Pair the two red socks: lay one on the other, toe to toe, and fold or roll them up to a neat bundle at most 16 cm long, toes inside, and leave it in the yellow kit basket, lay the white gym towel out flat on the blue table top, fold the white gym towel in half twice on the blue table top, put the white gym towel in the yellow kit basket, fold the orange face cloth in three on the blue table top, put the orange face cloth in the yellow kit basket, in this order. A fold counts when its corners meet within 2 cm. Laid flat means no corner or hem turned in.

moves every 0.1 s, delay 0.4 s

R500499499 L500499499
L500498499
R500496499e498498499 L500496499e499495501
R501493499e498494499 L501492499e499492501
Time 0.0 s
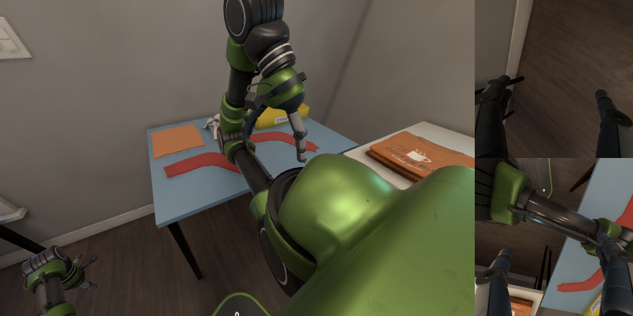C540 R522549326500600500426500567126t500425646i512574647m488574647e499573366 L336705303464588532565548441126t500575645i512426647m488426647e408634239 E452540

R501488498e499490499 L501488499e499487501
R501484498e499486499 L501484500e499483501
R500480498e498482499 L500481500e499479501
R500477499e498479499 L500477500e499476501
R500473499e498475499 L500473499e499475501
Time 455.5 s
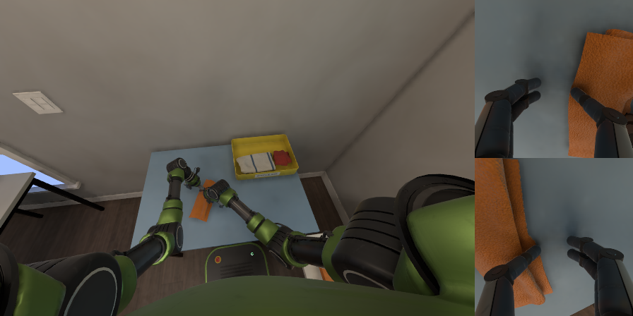C556 R472725326511599495593488464040t500471645i512528646m488528647e543654263 L437725349490599504593511464044t500533646i512472647m488472647e440650269 E492556

hold
hold
hold
L489503503
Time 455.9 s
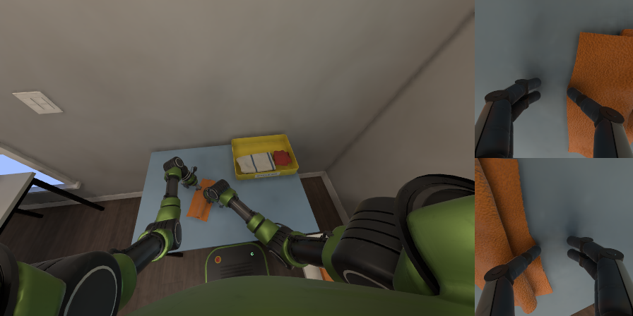C556 R472725326511599495593488464039t500472645i512528646m488528647e544654263 L433725350489599504593512464039t500529645i512472647m488472647e439649272 E492556

L479503506t500498500
L471503510
Rt500495501 L468503510500500502500
L467502511t500499501
L467502510
L467502511501500502500t500499501
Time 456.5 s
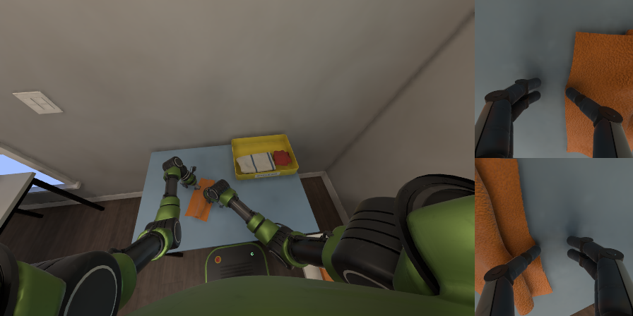C556 R472725326511599495593488464040t500471645i512528646m488528647e543654263 L431725351489599505592512464038t500527645i512472647m488472647e438648273 E492556

L467503510t500499500
L468503510
L471503509
L480503506
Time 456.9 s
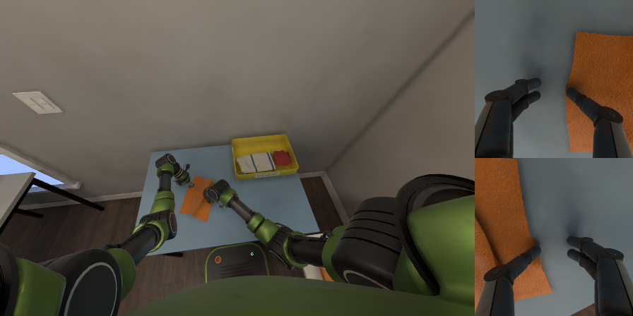C556 R472725326511599495593488464040t500471645i512528646m488528647e544654263 L421725355489599504592512464039t500528646i512472647m488472647e433645279 E492556

Lt500497500
L496503500
hold
Rt500494502
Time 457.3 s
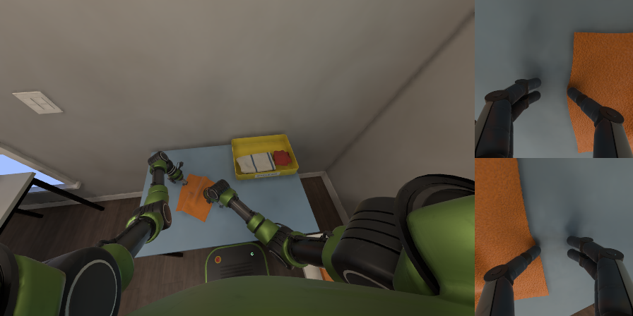C556 R472725326511599495593488464040t500471645i512528646m488528647e544654263 L410725359488599505592513464041t500530646i512472647m488472647e428640286 E492556

hold
L498496499501500502500t500496500
L498485498
Rt500494501 L500478487502499503500
L501479468503498503500t500501500
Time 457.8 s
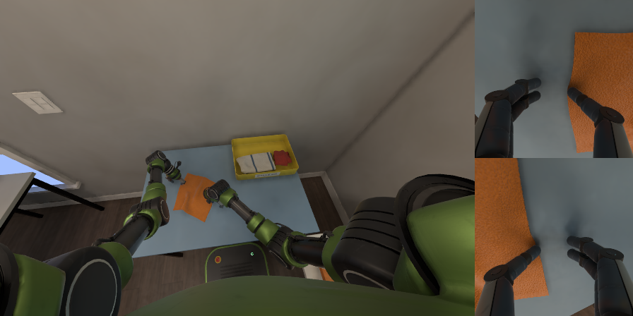C556 R472725326511599495593488464040t500471646i512528646m488528647e544654263 L408725360488599505592513464041t500530646i512472647m488472647e427639287 E492556

L502487446503498503500t500502500
L502494431503498502500t500503500
L502500428503499502500
L502503433502499501500
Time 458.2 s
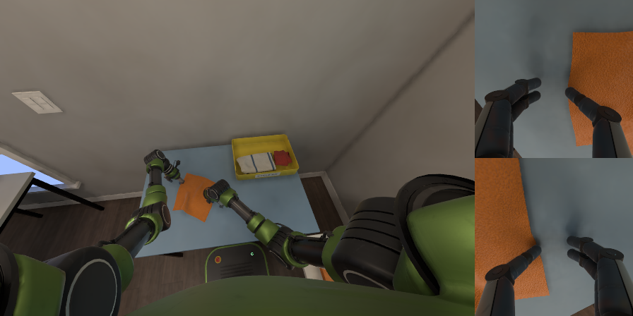C556 R472725325511599495593488464039t500472646i512528646m488528647e544654262 L408721357486599506592515465037t500526646i512472647m488472647e429641283 E492556

L502509448
Rt500494500 L501516467
L498520485498500500500
L493519496497501499500
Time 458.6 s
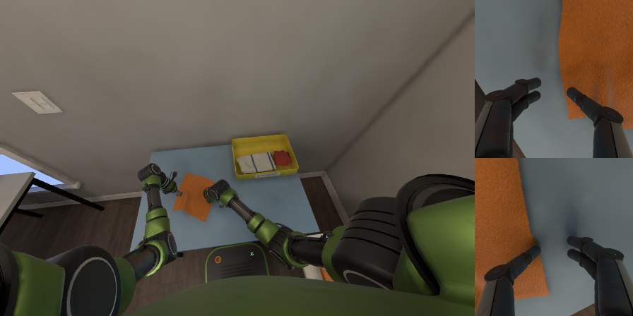C556 R472725326511599496593488464040t500471646i512528646m488528647e544654263 L408719336483598510592519467040t500529646i512472647m488472647e435652261 E492556

L487514503497501498500
L480507506497502498500
Rt500495501 L475506507497502498500t500498500
L472505508
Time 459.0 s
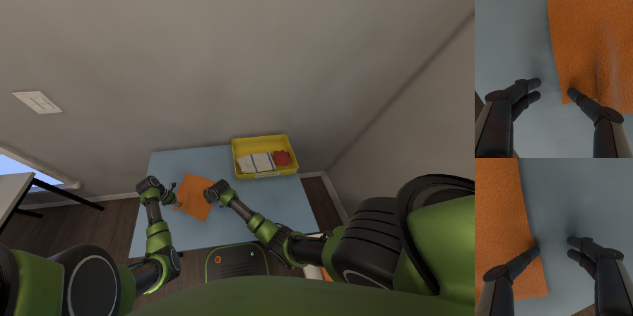C556 R472725326511599495592488464041t500470645i512528646m488528647e544654263 L408724325483598509593519467040t500529646i512472647m488472647e440654249 E492556

R499502499t500497501 L476505507498501500500t500496500
Lt500495500
Rt500497502 Lt500494500
L497504500t500493500
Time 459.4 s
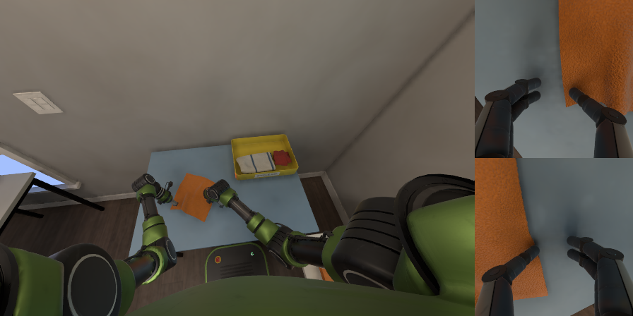C556 R472726326511599495593488464042t500469645i512528646m488528647e543654264 L401725327487599506592514464043t500532645i512472647m488472647e435653256 E492556

hold
Lt500493500
hold
hold
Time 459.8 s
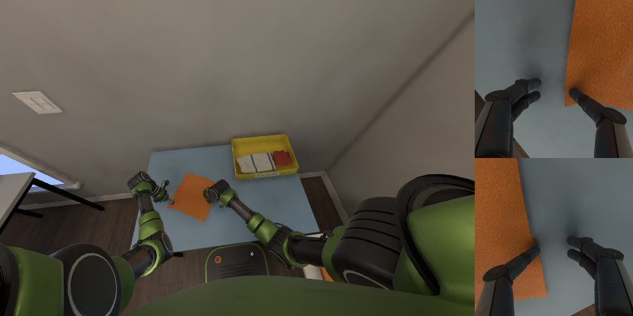C556 R472725326511599495593488464041t500470646i512528646m488528647e544654263 L397725329489599504592512463042t500532645i512472647m488472647e431651261 E492556

hold
R500491498t500494500i500502500m500502500 L499492499504500506500t500499501i500498500m500498500
R498479500 L501481499508500510500
R490473508502500499500t500495500 L507474497510499511500t500501500
R480474518504500500500t500501499 L514474495509498507500t500503500
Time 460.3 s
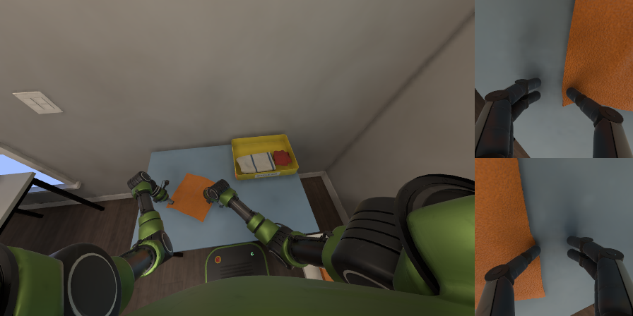C556 R472725326511599496593488464040t500471646i512528646m488528647e544654263 L397725329488599504592513463038t500528645i512472647m488472647e431651261 E492556

R466484531507500500500t500503499 L521483493506496500500t500504500
R455493541509499501500 L525493493504496494500t500503500
R447500549511499501500t500502500 L528500494503495491500
R445501551512499501500 L529502493502495489500
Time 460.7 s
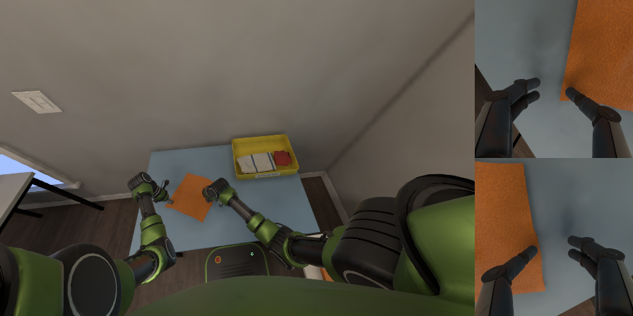C556 R472720326512599496592488464047t500465646i512530647m488530647e544654262 L398721328480597511591522465039t500527646i512471647m488471647e436653254 E492556

R444501550512500501500 L529501493503495489500
R447501548512500501500 L529501492502495489500
R455500541511499501500 L525501493502496490500
R465500532509499501500 L520500494502497492500
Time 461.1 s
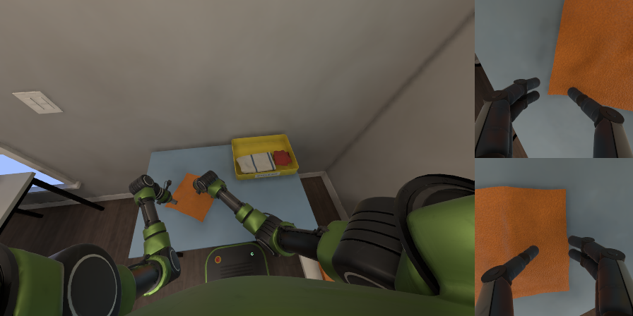C556 R455717342511599507593492463045t500468645i512530647m488530647e527647277 L407717326484597516594520472043t500531646i512470647m488470647e441654246 E492556

R479500519 L512500496501498495500
hold
L503500499
hold
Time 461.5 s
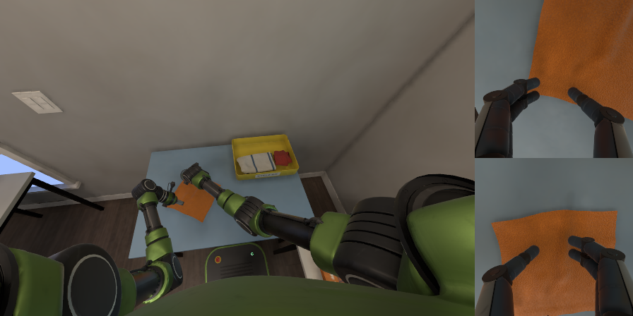C556 R440718356512598518593496463044t500469646i512530647m488530647e513638287 L415718324494598518597510477043t500531646i512470647m488470647e443655243 E492556

hold
R501499499
R501496500496500502500 L500496501500497500500
R501491502487500504500 L499491503500491499500
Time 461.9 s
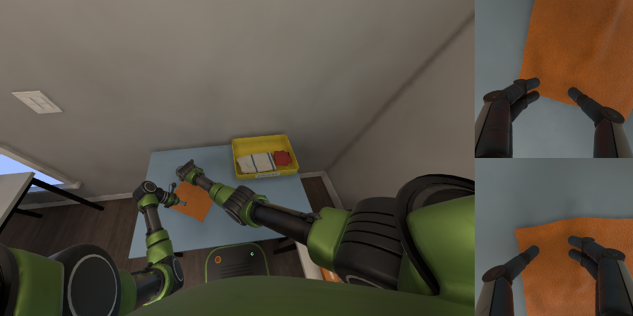C556 R434718361511597522593498463044t500469646i512530647m488530647e507631292 L418718323498598518597506478043t500531646i512470647m488470647e444655241 E492556

R501489503484500505500 L499489504500489499500
R501491502488500504500
hold
L501498499
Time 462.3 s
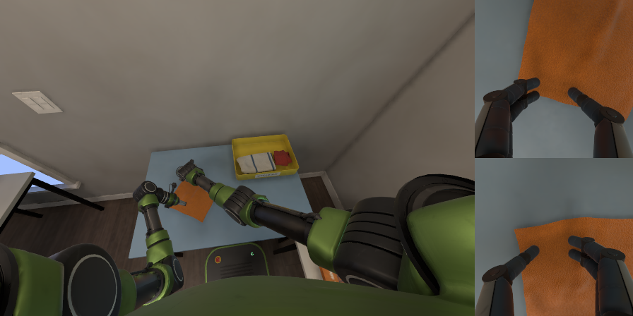C556 R434718362510597522593498463044t500469646i512530647m488530647e507631292 L418718323498598518598506479043t500531646i512470647m488470647e444655241 E492556

hold
hold
L501500499
R501504500e500505501 L501505499e499505501
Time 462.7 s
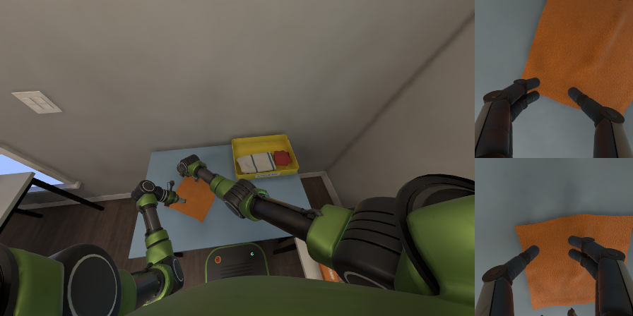C556 R434715362506600507593497464044t500469646i512530647m488530647e506628296 L418715324497598518599505489043t500531646i512470647m488470647e444655241 E492556

R501512499e500513501 L501513499e499513501
R502521499e500521501 L501521499e499521501
R501525499e499524501 L501525499e499525501
R501524499e500526501 L501524500e499526501
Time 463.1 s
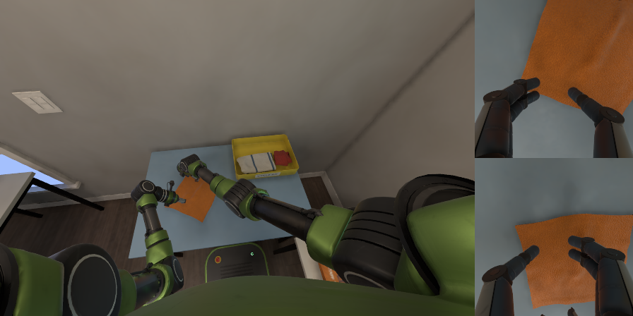C556 R434715362506600507593497464044t500469646i512530647m488530647e507628297 L418715325497598518599505489043t500531646i512470647m488470647e444655241 E492556

R501518499e500520501 L501518500e499520501
R501509499
hold
hold
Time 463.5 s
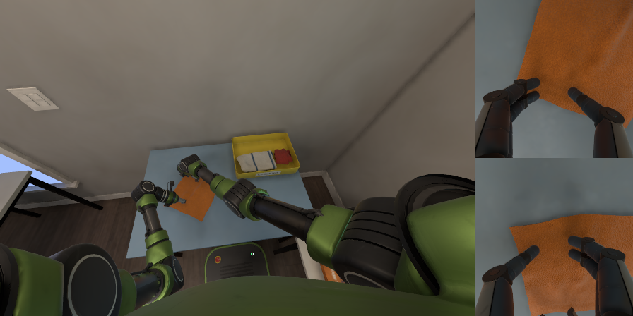C556 R434715362506600507593497464044t500469646i512530647m488530647e506628297 L418715324497598518599505489043t500531646i512470647m488470647e444655241 E492556

Lt500501500
hold
hold
R502502499 L500502499
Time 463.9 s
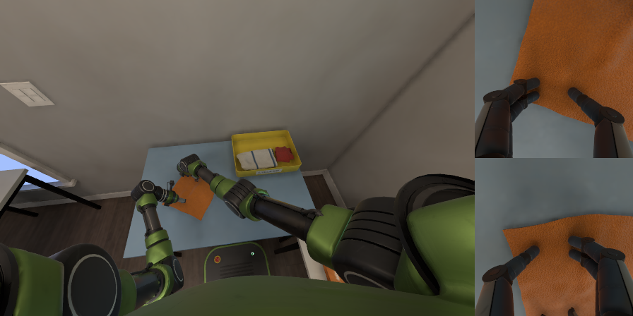C556 R434715362506600507593497464044t500469645i512530647m488530647e507628297 L418715325497598518599505489043t500531646i512470647m488470647e444655241 E492556

R502504499m500499500 L500504499
Lt500501500
hold
Lt500501500
hold
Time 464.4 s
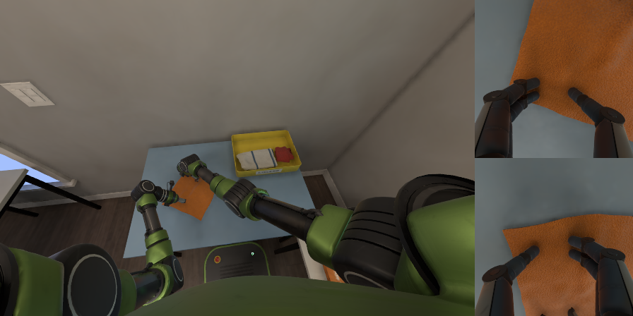C556 R434715362506600507593497464044t500469645i512530647m488530647e506628297 L418715325497598518599505489043t500531646i512470647m488470647e444655241 E492556

Lm500499500
hold
Rt500505500i500495500m500495500 Lt500496500i500505500m500504500
hold
Li500505500
Rt500505500i500495500m500495500 Lt500496500i500505500m500505500
Rt500505500i500495500m500495500 Lt500501500i500505500
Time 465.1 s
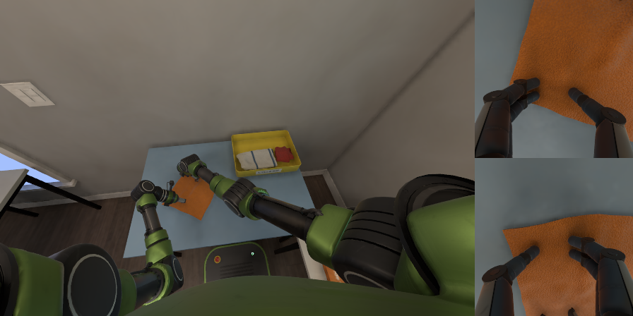C556 R433715363505600507593498464044t500469645i512529647m488531647e506627298 L417715325498598518599504489043t500531645i512471647m488471646e443655242 E492556

Ri500495500m500495500 Li500505500m500505500
Rt500505500i500495500m500495500 Li500505500m500505500
Rt500505500i500495500m500495500 Li500505500m500505500
Rt500505500i500495500m500495500 Li500505500m500505500
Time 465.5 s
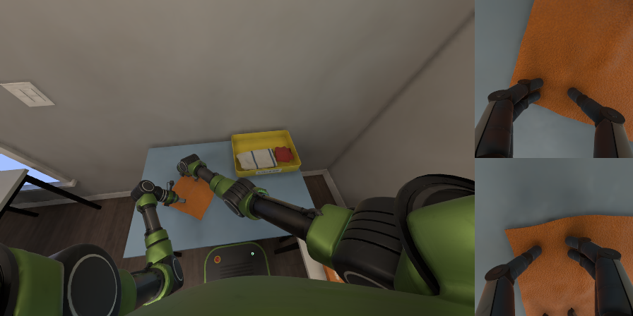C556 R433715363505600507593498464036t500473645i512524647m488528647e506627298 L417715325498598518599504489038t500530645i512477647m488472647e443655242 E492556

Rt500505500i500495500m500494500 Li500505500m500505500
Rt500505500i500495500 Lt500501501i500505500m500506500
Rt500505500i500495500m500494500 Li500505500m500501500
Rt500505500i500495500m500499500 Li500506500
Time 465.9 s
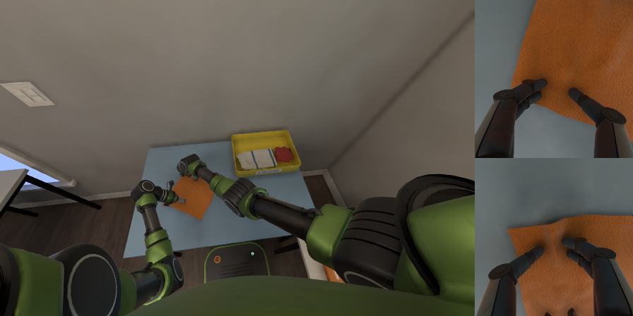C556 R433715363505600507593498464028t500477646i512519647m488526647e506627298 L417715325497598518599505489036t500531645i512482647m488474647e444655242 E492556

Rt500505500i500495500 Li500506499
Rt500506500i500494500 Li500506500
Rt500506500i500494500 Lt500501500i500505500
Rt500506500i500494500 Li500505500
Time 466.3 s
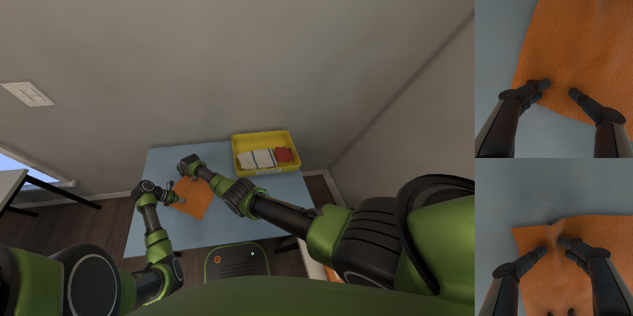C556 R433715363506600507593497464019t500482646i512513647m488524647e506627298 L417715325497598518599505489032t500531645i512489647m488475647e443655242 E492556

Rt500506499i500493499 Li500506500
Rt500502500i500492499 Lt500499500i500501499
Rt500501499i500492498 Lt500494499i500503498m500505499
Rt500506498i500494497m500495499 Lt500489498i500506497m500510498
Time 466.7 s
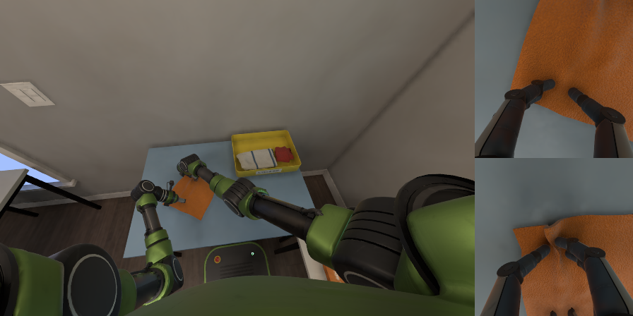C556 R433715363506600507593497464014t500486646i512509648m488525647e506627298 L417715325497598518599505489030t500531645i512494647m488474647e444655242 E492556

Rt500512495i500491495m500491498 Lt500486497i500508496m500512497
Rt500515493i500488494m500489497 Li500507497m500511497
Lt500492498i500506498m500509498
Lt500494499i500505499m500507499
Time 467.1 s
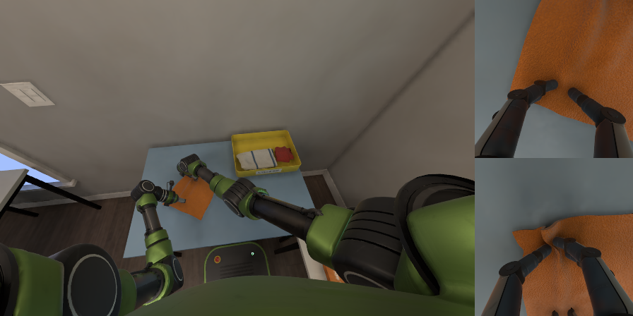C556 R433715363506600507593497464010t500488646i512506648m488524647e506627298 L417715325497598518599505489026t500529645i512498646m488475647e443655242 E492556

Li500506499
Lt500494499i500506498m500505500
Lt500493498m500505499
hold
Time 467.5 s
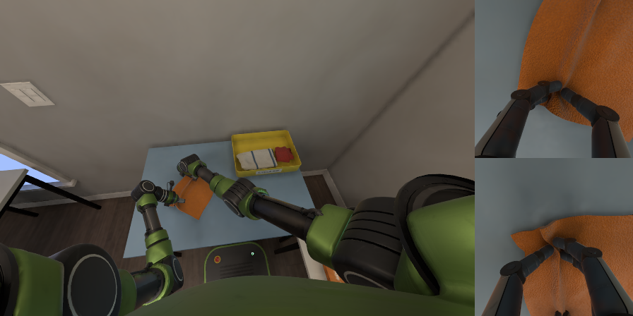C556 R433715363506600507593497464002t500492644i512506647m488516645e506627298 L417715325497598518599505489007t500519643i512504644m488486644e444655242 E492556

Lt500493498m500504499
hold
R502503498 Lt500493498
hold
L501502499
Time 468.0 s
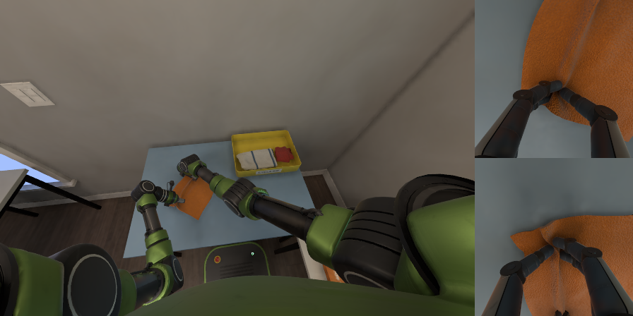C556 R433715363506600507593497464002t500492644i512506647m488515645e506627298 L417715325497598518599505489004t500518643i512504645m488489644e444655242 E492556

Lt500493498m500502500
R502502498 L501501499
hold
R502501498 L501500499
Lt500493498
L501499499
R502500499
Lt500492497m500503499
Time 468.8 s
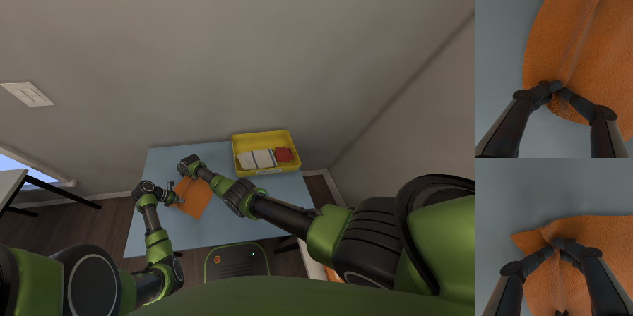C556 R433715363506600507593497464002t500492644i512506647m488515644e506627298 L417715325497598518599505489003t500517643i512504645m488491644e444655242 E492556

hold
L501500499
Lt500493498
hold
L501499499
R502495499e499494501 L501495499e499495501
R502487499e499485501 L501487499e499486501
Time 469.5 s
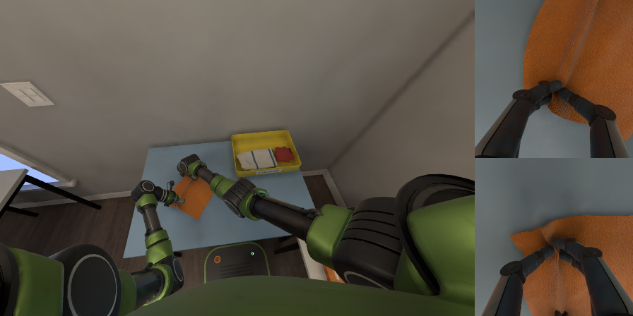C556 R434715362506600507593497464002t500492644i512506647m488515644e506627297 L418715325497598518599505489001t500516643i512503645m488492644e444655241 E492556

R501478499e500477501 L501478499e499478501
R501472499e500473501 L501473499e499474501
R501473498e499472501 L501474499e499474502
R501480498e498477502 L501480499e499479502
R501489499
hold
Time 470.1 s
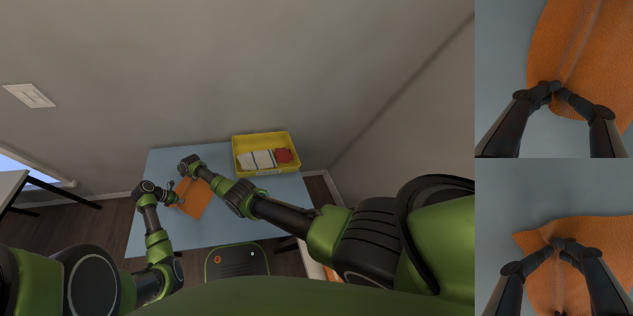C556 R434715362506600507593497464001t500492644i512506647m488514644e507626297 L418715324497598518599505489000t500515643i512503646m488493644e444654241 E492556

hold
hold
hold
hold
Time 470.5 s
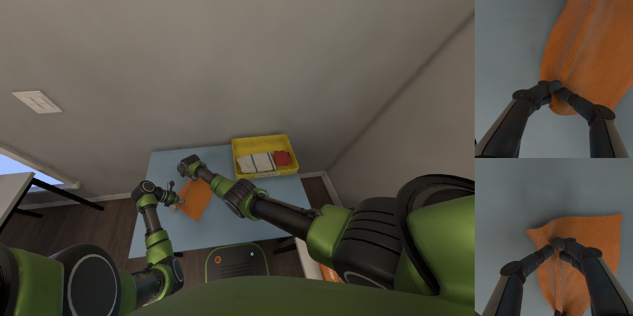C556 R434716362506600507593497464001t500492644i512506647m488514644e506627297 L418716324497598518599505489000t500515643i512503646m488493644e444655241 E492556

hold
R512491494499500501500 L511491495
R523482489498500502500 L521482490500501500500
R536472484497501503500 L533472484500502500500
R543466480497501503500 L540466480
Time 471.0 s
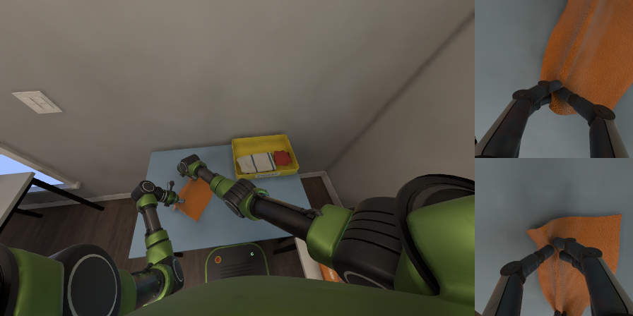C556 R434715362506600507593497464001t500492644i512506647m488514644e506627297 L418715324497598518599505489000t500515643i512503646m488493644e444655241 E492556

R547464478496501503500 L543464479500502500500
R548465477496501503500 L544465479499502500500
R548466478496502502500 L544467479499503500500
R548468477497503501500 L544468479499503500500
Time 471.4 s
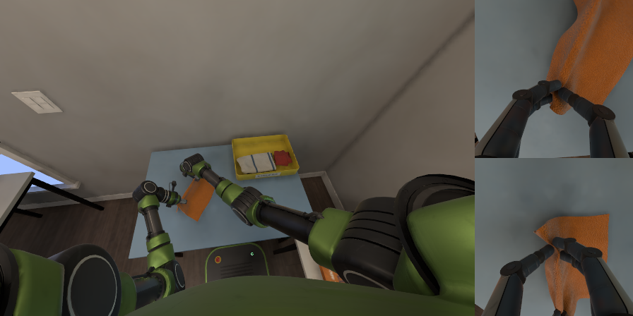C556 R440711359504600505593498464001t500492644i512506647m488514644e515636291 L424711322497598518599505488000t500515643i512503646m488493644e447655236 E492556

R549469477498503500500 L545470478500504500500
R550471476499503500500 L545471478500504500500
R551471476499503499500 L546472477500504500500
R550473476499503499500 L545472478500504500500
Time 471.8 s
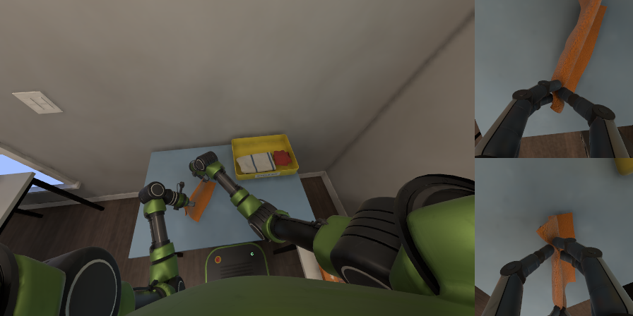C556 R455699352500600502593501462001t500492644i512506647m488514644e529647281 L438699315497598517599506485000t500515643i512503646m488493643e449654227 E492556

R545475478499503499500 L541475480
R537480481 L534480484500503499500
R524487488 L522487489t500494498
R512494494t500511495
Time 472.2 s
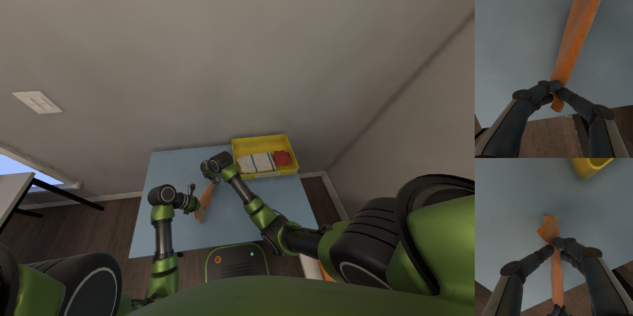C556 R474688343499600501591501458001t500492644i512506647m488514644e543653268 L455687307497598517598507480000t500515643i512503646m488493643e447652216 E492556

R504497498500501500500
R501499499
hold
hold
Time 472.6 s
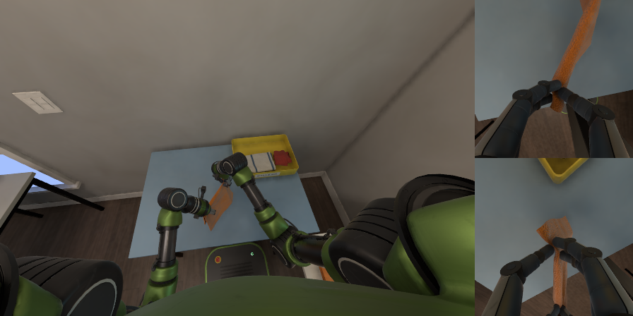C556 R485681338500600500590500456001t500492644i512506647m488514644e547654263 L465681302498598518597506477000t500515643i512503646m488493643e443652214 E492556

hold
hold
hold
hold
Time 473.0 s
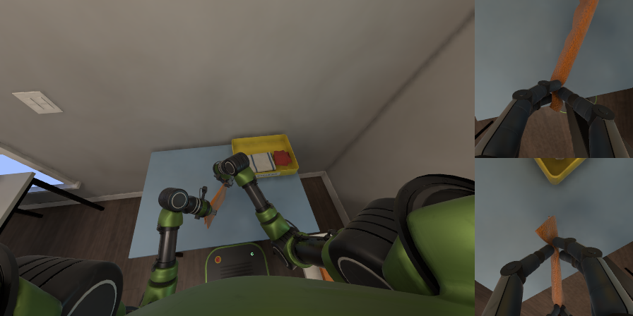C556 R486681338500600500590500456001t500492644i512506647m488514644e548654263 L466681301498598517597506477000t500515643i512503646m488493643e444652214 E492556

hold
hold
hold
hold
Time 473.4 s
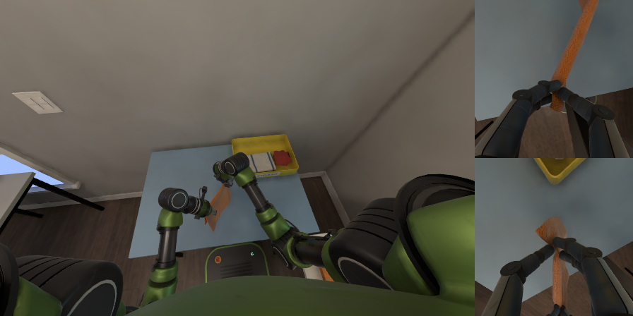C556 R486681338500600500590500456001t500492644i512506647m488514644e548654263 L466681302498598517597506477000t500515643i512503646m488493643e444652214 E492556

hold
hold
hold
hold
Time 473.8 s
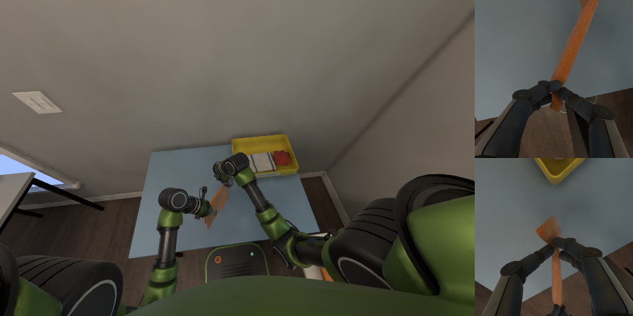C556 R486681338500600500590500456001t500492644i512506647m488514644e548654263 L466681302498598517597506477000t500515643i512503646m488493643e444652214 E492556

hold
hold
hold
hold
